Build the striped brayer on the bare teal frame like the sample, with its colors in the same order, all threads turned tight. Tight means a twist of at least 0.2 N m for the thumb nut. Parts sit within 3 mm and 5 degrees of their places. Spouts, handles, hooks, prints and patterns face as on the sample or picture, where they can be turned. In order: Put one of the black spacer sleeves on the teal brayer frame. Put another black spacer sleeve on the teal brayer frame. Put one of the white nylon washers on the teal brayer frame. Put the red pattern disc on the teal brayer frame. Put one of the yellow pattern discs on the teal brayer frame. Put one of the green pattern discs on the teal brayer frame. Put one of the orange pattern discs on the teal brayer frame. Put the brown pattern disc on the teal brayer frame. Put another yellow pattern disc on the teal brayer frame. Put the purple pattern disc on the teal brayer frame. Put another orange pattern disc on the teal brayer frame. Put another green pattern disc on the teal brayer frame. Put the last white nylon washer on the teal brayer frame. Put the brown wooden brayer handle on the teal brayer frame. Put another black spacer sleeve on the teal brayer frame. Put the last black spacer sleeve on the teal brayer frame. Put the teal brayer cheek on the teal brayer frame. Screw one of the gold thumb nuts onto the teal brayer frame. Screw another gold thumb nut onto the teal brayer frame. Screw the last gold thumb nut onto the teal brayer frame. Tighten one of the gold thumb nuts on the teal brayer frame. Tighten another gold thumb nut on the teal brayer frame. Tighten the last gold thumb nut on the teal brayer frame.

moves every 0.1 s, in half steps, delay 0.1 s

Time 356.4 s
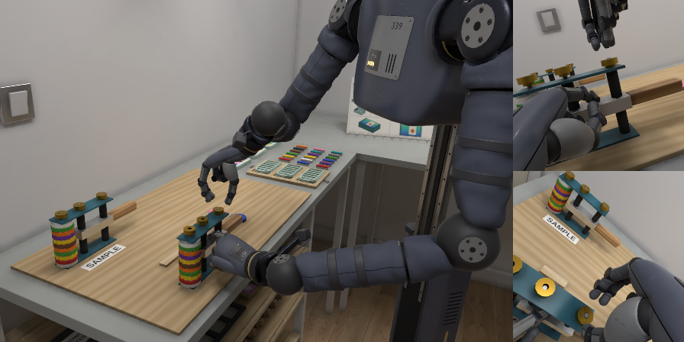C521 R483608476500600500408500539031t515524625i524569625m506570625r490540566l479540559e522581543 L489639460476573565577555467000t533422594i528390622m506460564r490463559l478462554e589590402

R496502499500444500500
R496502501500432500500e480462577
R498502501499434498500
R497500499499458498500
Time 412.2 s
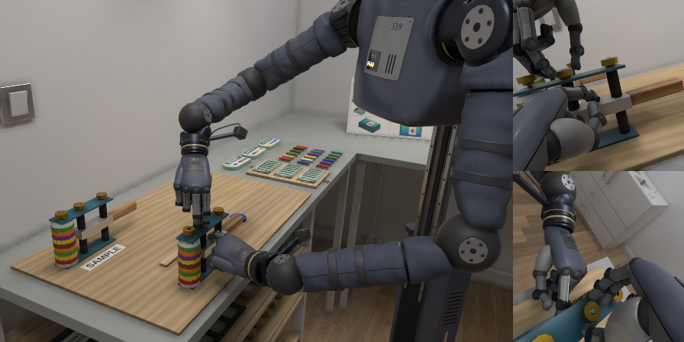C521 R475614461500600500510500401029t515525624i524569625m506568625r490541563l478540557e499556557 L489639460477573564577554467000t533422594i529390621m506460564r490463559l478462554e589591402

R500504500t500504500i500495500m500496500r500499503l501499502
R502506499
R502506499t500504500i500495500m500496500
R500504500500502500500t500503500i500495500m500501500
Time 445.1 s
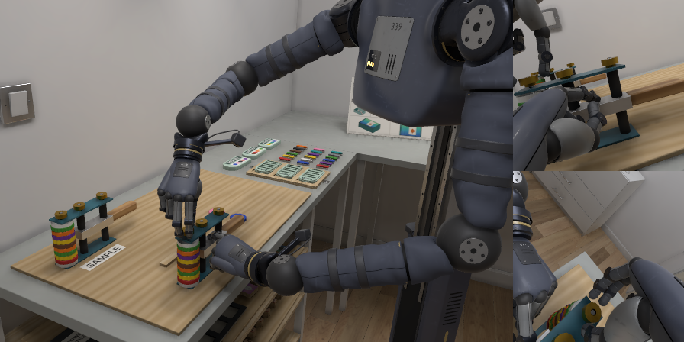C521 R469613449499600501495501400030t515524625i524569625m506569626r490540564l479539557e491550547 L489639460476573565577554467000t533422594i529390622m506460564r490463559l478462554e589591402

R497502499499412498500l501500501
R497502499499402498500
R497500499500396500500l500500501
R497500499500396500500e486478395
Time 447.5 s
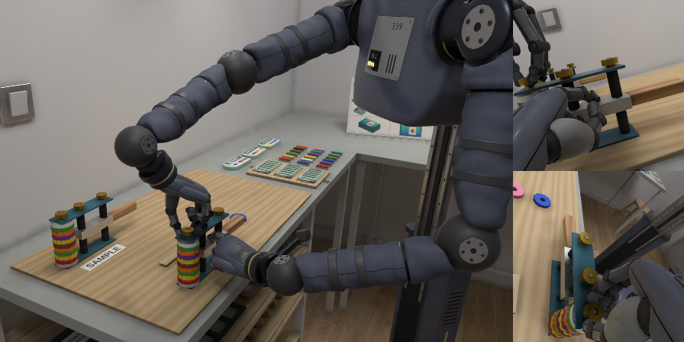C521 R469614449499600500585500553020t515530624i524564626m506564625r490540566l478539560e490540492 L489639460476573565577555467000t533422594i529390621m506460564r490463559l478462554e589591402

R498502501499600498500i499495499r500500497l501501497
R496502501500608500500r500500497l501500498e476520606
R496502501500610500500t502511497i499494499r500500497l500500498
R497502499497610499500t502513497i499494498m500494498r500500497l500500498
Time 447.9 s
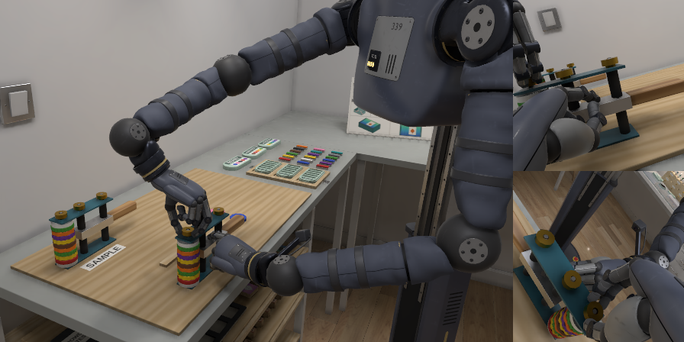C521 R469614449499600500599501489018t515531624i524564625m506563625r490540562l479540556e486543508 L489639460476573565577555467000t533422594i529390622m506460564r490463559l478462554e589591402

R497502499497610499500t502514496i499493498m500493498r500500497l500500498e503518622
R496502499500610500500l500501498
R497502499500606500500t501510497i499495498m500496498r500501498l500501498
R497502499498596501500t501511497m500495498 Li493525504
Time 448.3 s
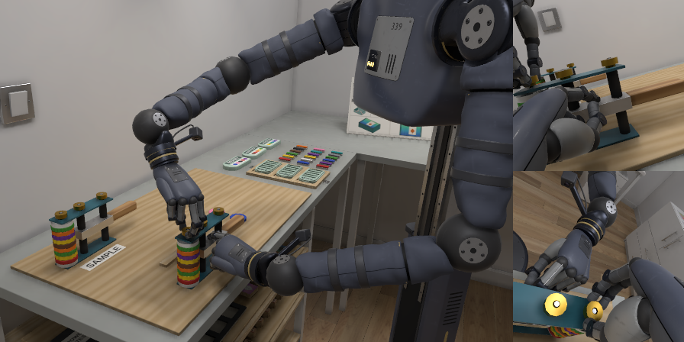C521 R469614449500600501569501427017t515531624i524564625m506563625r491540559l479540554e486547533 L489639460476573565577555467000t533422594i529390622m506460564r490463559l478462554e589591402

R497502499497588499500t501510497r499501499l500501499
R497502499497582499500r499501499l500501499e522520545
R497502499499580498500e530538532
R497502499500580500500r500501499
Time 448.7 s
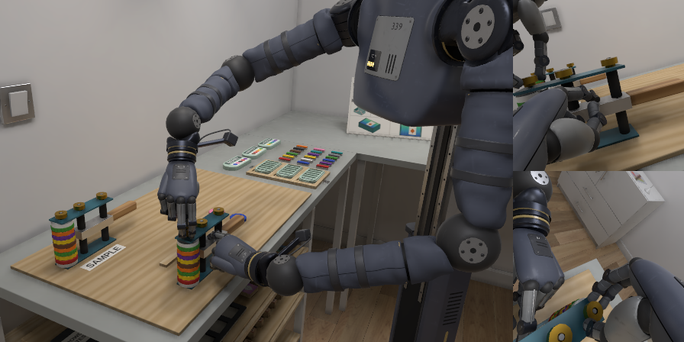C521 R469614449500600501507501400018t515531624i524564625m506563625r490541557l478541552e490549547 L489639460476573565577554467000t533422594i529390621m506460564r490463559l478462554e589591402

R497502497500584500500t502511497r500502499
R495500498500590500500t502513497i498494499m500494498 Li494525505
R495500498500598500500t502514496i498493499m500493498
R495500498500606500500
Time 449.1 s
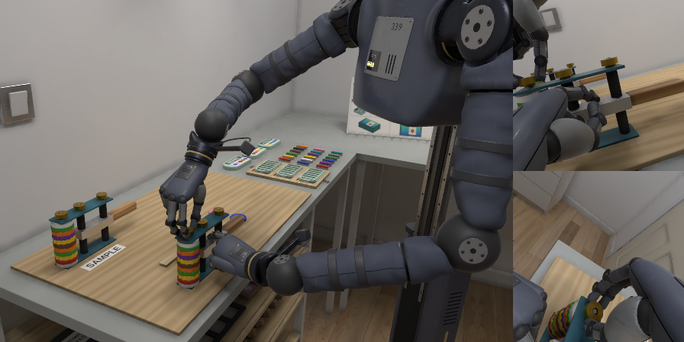C521 R469614449500600500443500418018t515531624i524564625m506563625r490543556l478542551e497559548 L489639460476573565577554467000t533422594i529390621m506460564r490463559l478462554e589591402

R495500498500610500500i499493498
R495502498503612501500t502515496e536550409
R495500498503598501500
R496500499502578499500 Li494526506
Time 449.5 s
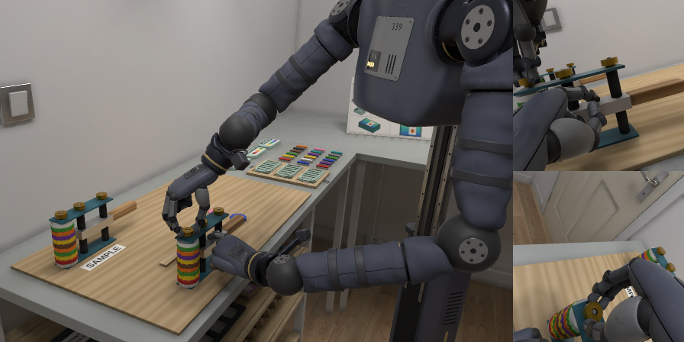C521 R469614449500600499402500482018t515530624i524563625m506562626r490543556l478542551e505571534 L489639460476573565577554467000t533422594i529390621m506460564r490463559l478462554e589591402

R496500499502548499500
R496500499502522499500 Li494526506
hold
Rt504515495
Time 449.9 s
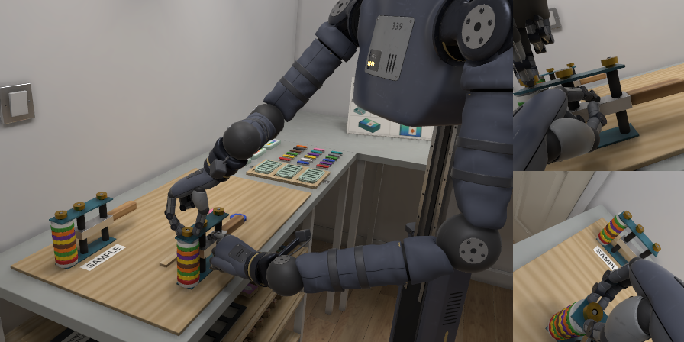C521 R469614449500600499402500520018t514530625i524563625m506562626r490543556l478542551e509575524 L489639460476573565577554467000t533422594i529390621m506460564r490463559l478462554e589591402

Ri499495498m499495497 Li493526505
R496500499502498499500t502507498i499497499m500497499
R496500499502496499500t499500500i500500501m501500500
R496498499502486499500t499498500i500501500m501502500
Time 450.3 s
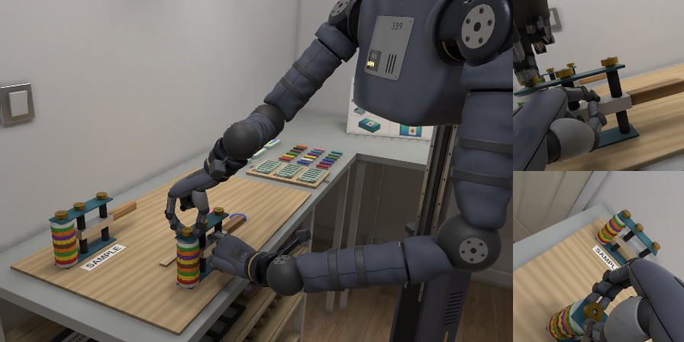C521 R469614449500600499402500520018t515530624i524563625m506562625r490543556l478542551e509575524 L489639460476573565577554467000t533422594i529390621m506460564r490463559l478462554e589591402

R497496499502472499500t499498500i500503500m500503500
R497496499502446499500t500497500i500504500m500504500e477480550
R496500501502418499500t500497500i500504500m500505500r500498502l500499501
R497504503501402497500r500497504l501497503
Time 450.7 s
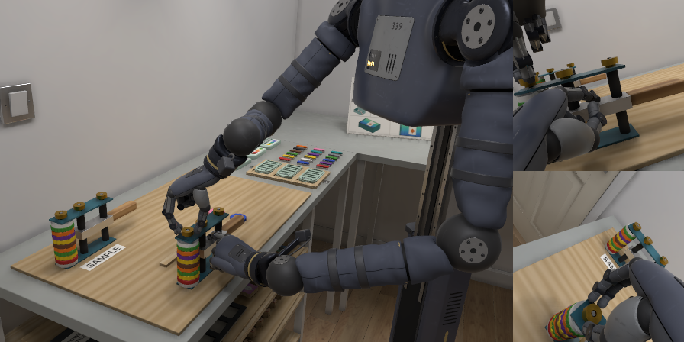C521 R469613449499600500400499498024t514526625i524566626m507566626r490543556l478542551e507573529 L489639460476573565577555467000t533422594i529390621m506460564r490463559l478462554e589591402

R499504503499396498500m500502500r500498506l500498505e465448582
R498502501499396498500t501500500i500501500l500499503
R498502501499396498500r500500503l500500502
R498502501499402498500r500500502l501500502
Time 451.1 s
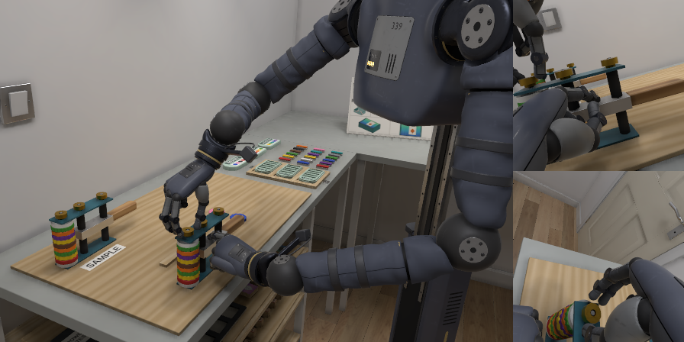C521 R469613449499600500421500439030t514524625i524568625m507569626r490540561l478539555e500562545 L489639460476573565577555467000t533422594i529390621m506460564r490463559l478462554e589591402

R496502501499410498500r500500502
R496502501499418498500r500500502l501500502
R494502500499420498500r500500502l500500502e467458478
R496502499499420498500r500500502
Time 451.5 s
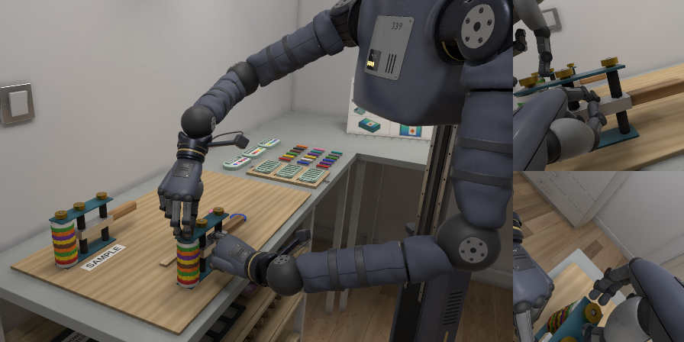C521 R469613449500600501485501401030t515524625i524569625m507569626r490540564l479539558e492550548 L489639460476573565577555467000t533422594i529390621m506460564r490463559l478462554e589591402

R496502499499416498500l500500501
R497502499500406500500
R497500497500398500500
R497500499500396500500
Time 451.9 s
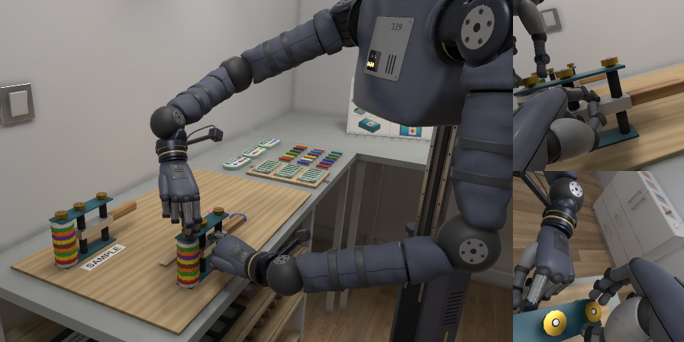C521 R469613449499600500546501411030t515524625i524569625m507569626r490540566l479539559e487548538 L489639460476573565577555467000t533422594i529390621m506460564r490463559l478462554e589591402

R497502499500396500500
R497502499502394499500e499474384 Li493525504
R497502499502394499500
R496500499502396499500
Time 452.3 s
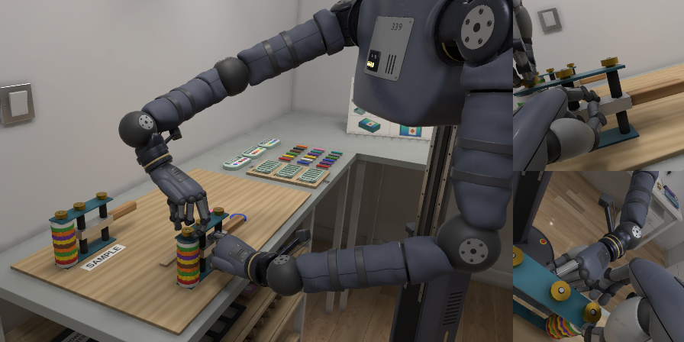C521 R469613449500600499594500467030t515524625i524569625m507569626r490540566l479539559e486545516 L489639460476573565577555467000t533422594i529390621m506460564r490463559l478462554e589591402

R496502501503396501500
R496502501503394503500
R496502501503414501500e518482443 Li493526505
R496502501503454501500
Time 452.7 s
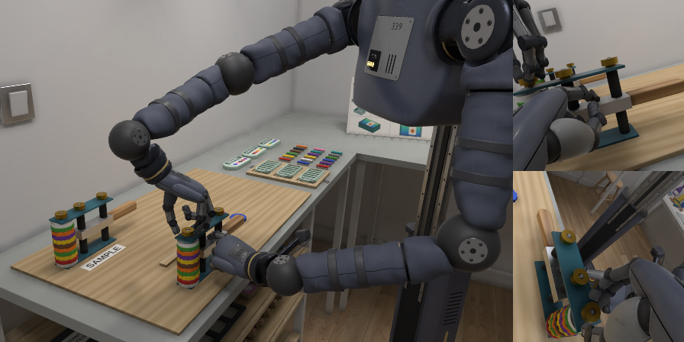C521 R469613449500600499595500532030t515524625i524569625m507569626r490540566l479539559e489541495 L489639460476573565577554467000t533422594i529390621m506460564r490463559l478462554e589591402

hold
hold
hold
hold
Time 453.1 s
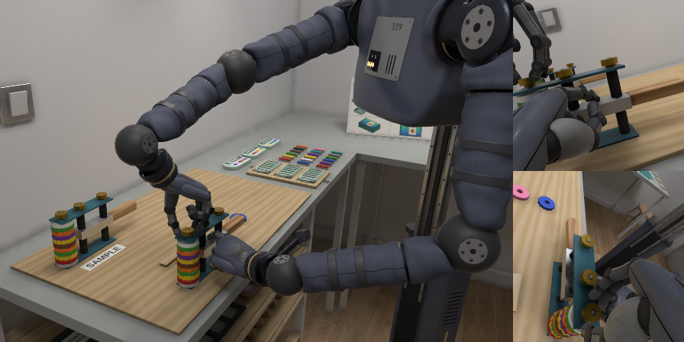C521 R469613449500600500581500559030t515524625i524569625m507569626r490540566l479539559e490539492 L489639460476573565577554467000t533422594i529390621m506460564r490463559l478462554e589591402

R496506499t500504500i500496500m500496500
R496508499t500506500i500495500m500494500 Li494526506
R496508501500502500500i500495500m500494500
R498504501500506500500t500505500i500495500
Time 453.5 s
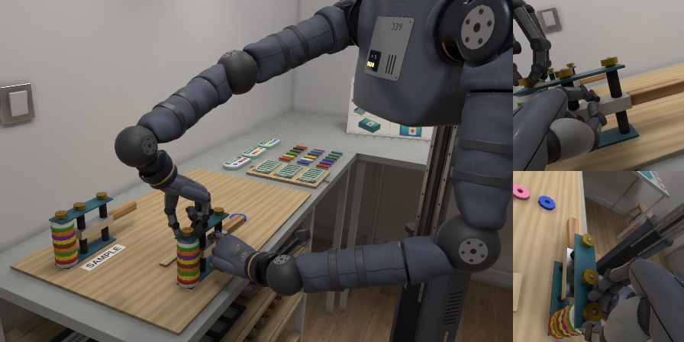C521 R469614449500600500581500559023t515528625i524566625m507566626r490540566l479539559e491539491 L489639460476573565577554467000t533422594i529390621m506460564r490463559l478462554e589591402

R496502499500518500500t500502499i500499500m499497499
R496502499500536500500t501508498i499497499m499495498r500500499l500500499
R496504501500566500500t501512496i499494498m499493497r500500497l501500497
R498504501497592499500t501510497i499495498m500495497
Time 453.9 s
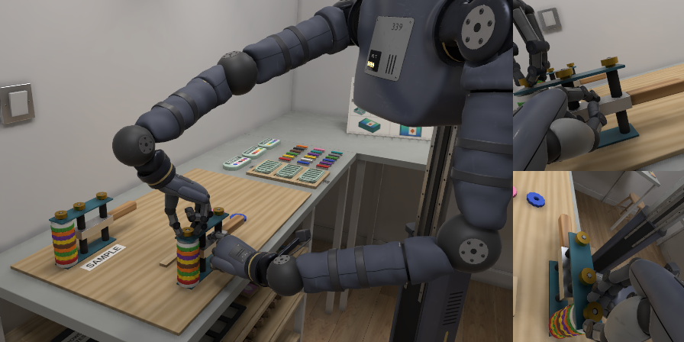C521 R469614449500600501588500547019t515530624i524564626m506564626r490540566l478539559e490540493 L489639460476573565577554467000t533422594i529390621m506460564r490463559l478462554e589591402

R496502501497606499500m500496498r500500497l501501497e474518602 Li493527505
R496502501498610501500t501510497i499495498m500495498r500500497l501501497
R497502499500610500500t502511497i499494498
R497500499499610498500t502512497i498493498m500493498r500500497l500500498e500522621
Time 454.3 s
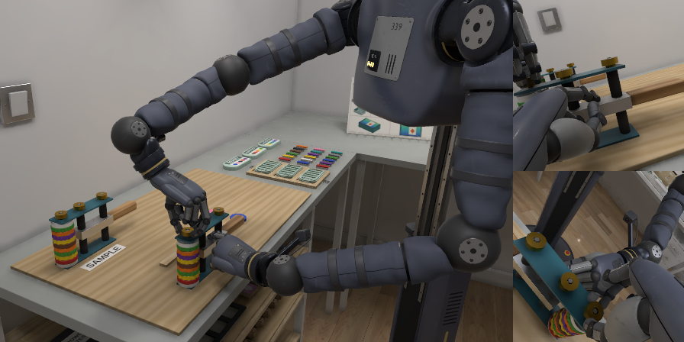C521 R469614449499600500597501476018t515531624i524564625m506564625r490540562l479540555e486544512 L489639460476573565577555467000t533422594i529390621m506460564r490463559l478462554e589591402

R496500499497610499500l500500498
R496502499498608501500t501508498i499495499m500496499r500501497l500500498 Li493526505
R496502499498600501500l500501498e512498587
R497502499500592500500t500509497i499494498r500501498
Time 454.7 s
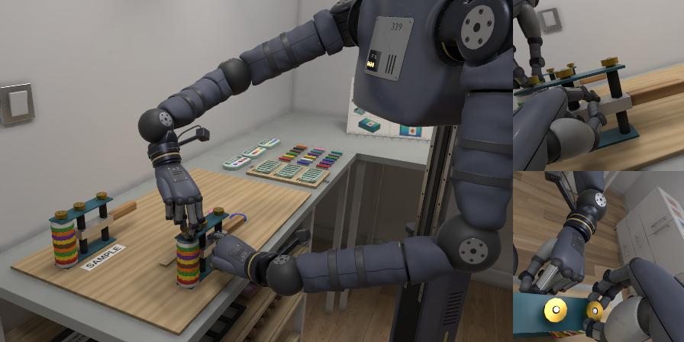C521 R469614449499600501551501414018t516531624i524564625m506563625r490541559l479540553e487548536 L489639460476572565577555467000t533422594i529390621m506460564r490463559l478462554e589591402

R497502499499584498500t500508498e513502548
R497502499497580499500t500510497m500495498r499501499l500501499
R496502499497578499500t501509498i499495499m500496498
R496502499500580500500r499501499
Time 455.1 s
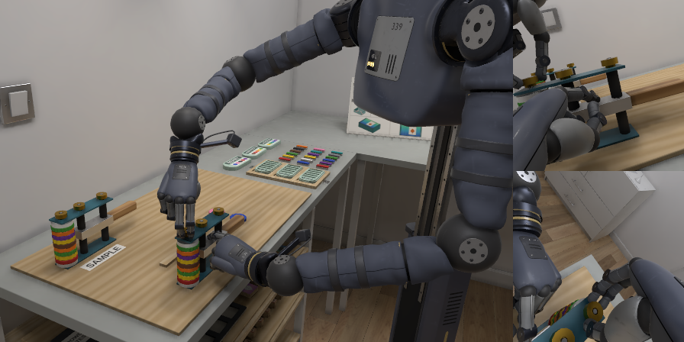C521 R469614449500600501498501400018t515530624i524564625m506563625r490541557l479541551e490548548 L489639460476572565577555467000t533422594i529390621m506460564r490463559l478462554e589591402

R495502498500586500500r500501499
R495500498500592500500
R495500498500600500500t502511497i498494498
R493500498501608502500t502512496m500495498 Li494525505
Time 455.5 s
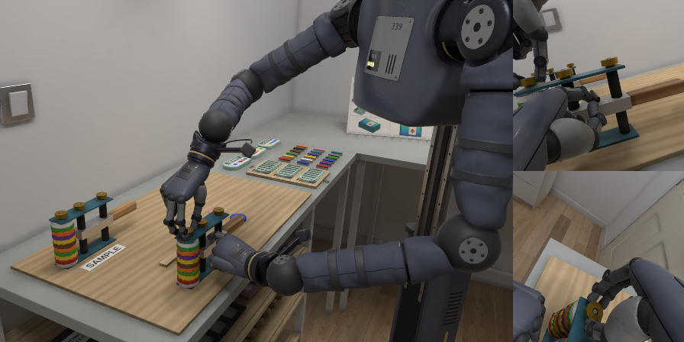C521 R469614449501600500435501424018t515530624i524563625m506563625r490543556l478542551e496558547 L489639460476573565577555467000t533422594i528390621m506460564r490463559l478462554e589591402

R493500498501610502500t502514496i498493498m500494498
R494500500501606502500i499493498
R496500499502588499500m500495498e524530417
R496500499502564499500
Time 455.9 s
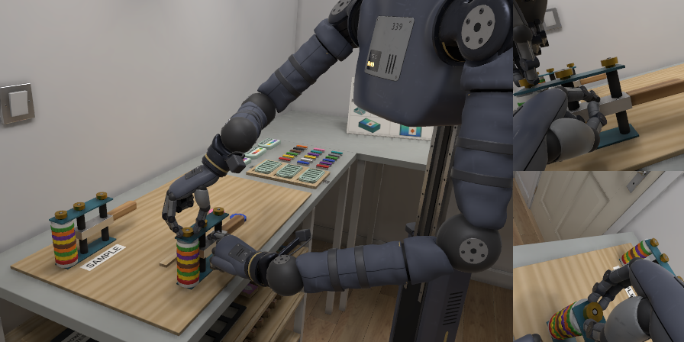C521 R469614449500600499400500491018t515530624i523563625m506562625r490543556l478542551e505571532 L489639460476573565577555467000t533422594i529390621m506460564r490463559l478462554e589591402

R496500499503534501500
hold
hold
Rt502510498i499496499m500497499
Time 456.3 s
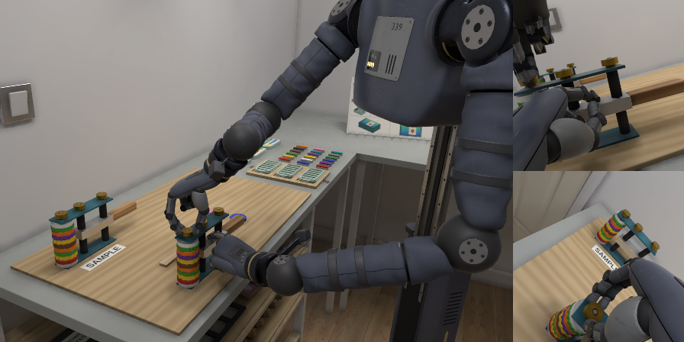C521 R469614449499600500402499521018t514530624i524563625m506563625r490543556l478542551e507573524 L489639460476573565577555467000t533422594i529390621m506460564r490463559l478462554e589591402

R496500499499494498500t501503500i500499500m500499500
R496496499499480498500t500499500i500501500m500501500
R496494501500462500500t500498500i500502500m500502500
R496496501500434500500t500497500i500504500m500504500e476474564
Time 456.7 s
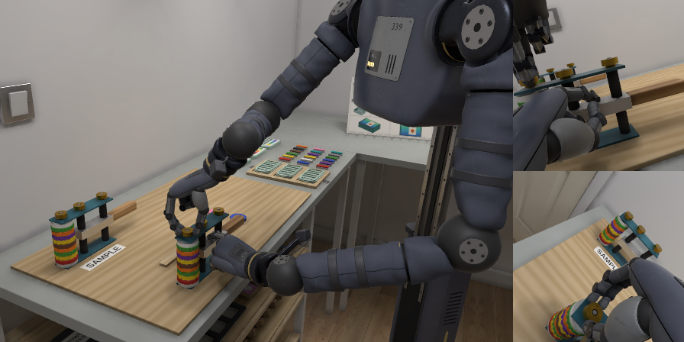C521 R469614449500600500401500515020t514528625i524564625m506563625r490543556l478542551e506573525 L489639460476573565577555467000t533422594i529390621m506460564r490463559l478462554e589591402

R498502501502410499500
R496502501500398500500 Li493525504
R498504501499396498500t500499500e466444578
R498502501499396498500
